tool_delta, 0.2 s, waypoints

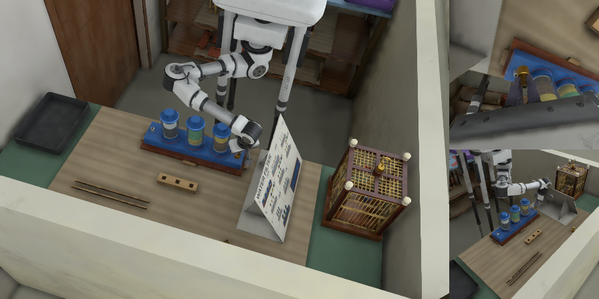R 145 1294 959, -12 94 32, -93 1 -37, 12. Base. Camera 1446, 5 80 60, 100 -7 0

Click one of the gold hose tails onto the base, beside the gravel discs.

R474480506495500485488 B500500500
